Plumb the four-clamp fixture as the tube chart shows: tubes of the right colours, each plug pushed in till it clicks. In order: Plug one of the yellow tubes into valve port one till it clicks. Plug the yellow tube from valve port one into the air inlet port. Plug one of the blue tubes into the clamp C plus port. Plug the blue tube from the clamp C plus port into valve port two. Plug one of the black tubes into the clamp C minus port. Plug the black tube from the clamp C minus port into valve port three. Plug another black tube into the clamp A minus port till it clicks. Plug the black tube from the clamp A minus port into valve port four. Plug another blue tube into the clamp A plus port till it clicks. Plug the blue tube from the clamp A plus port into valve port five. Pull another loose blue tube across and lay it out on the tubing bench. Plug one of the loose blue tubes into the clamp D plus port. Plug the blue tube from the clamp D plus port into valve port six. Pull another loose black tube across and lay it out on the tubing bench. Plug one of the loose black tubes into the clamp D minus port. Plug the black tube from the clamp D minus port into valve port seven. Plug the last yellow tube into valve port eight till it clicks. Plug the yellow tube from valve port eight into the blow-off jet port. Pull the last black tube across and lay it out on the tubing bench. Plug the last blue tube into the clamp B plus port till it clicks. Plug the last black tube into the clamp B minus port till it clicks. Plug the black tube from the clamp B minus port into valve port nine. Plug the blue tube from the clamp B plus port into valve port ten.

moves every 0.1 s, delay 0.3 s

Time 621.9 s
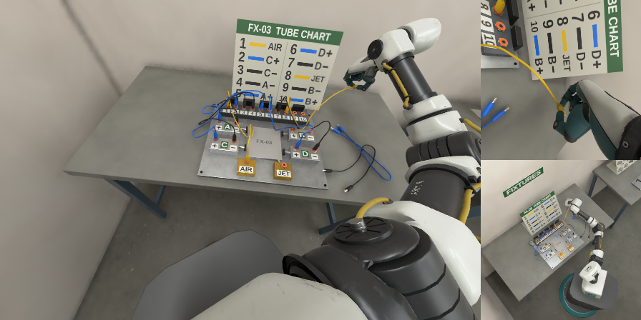C557 R614576388543590504449521583002t518535606i520558608m506545563r490543556l478542551e609553292 E473548

R449500452480484503500t503515492i500485490
R447503456483484505500
R447503460485485510500
R453503466484488517500
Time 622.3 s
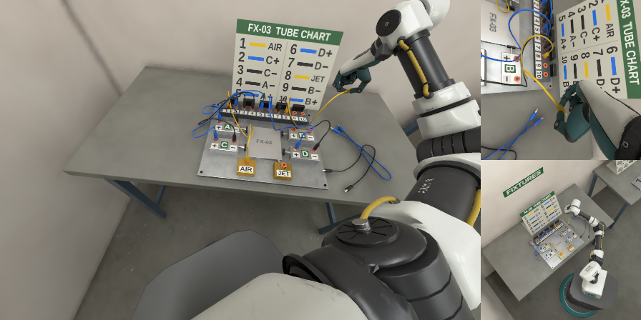C557 R595574370538592485432538563001t517535606i520558608m506545563r490543556l478542551e610549291 E473548

R460503469482491522500
R464502470481491525500
R465500467480491525500
R464499463480490523500
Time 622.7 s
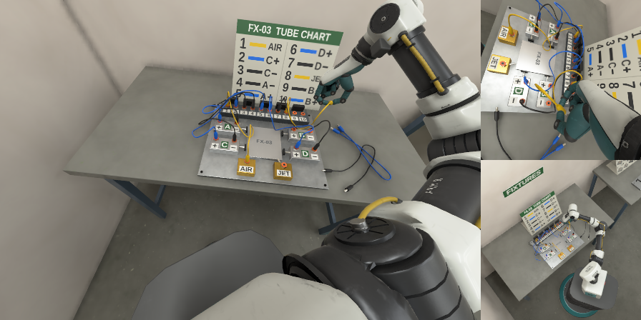C557 R578575357527593473418536544001t517535606i520558608m506545563r490543556l478542551e611547290 E473548

R461500459479488521500
R461502454479486518500
R461507449479484515500
R467515450481487511500
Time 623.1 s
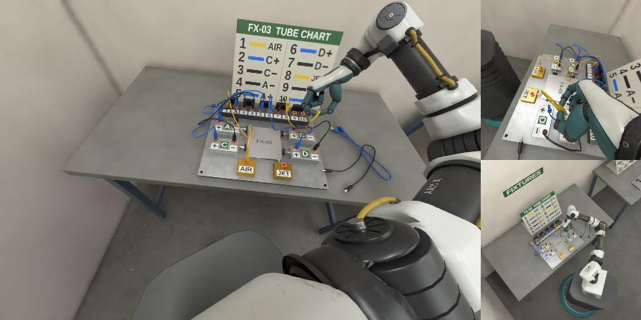C557 R560576340502585448403515521001t517535606i520558608m506545563r490543556l478542551e611547290 E473548

R473525454482491508500
R482535469483497505500
R490540484486503503500
R495536495490505501500t503513493i501486491
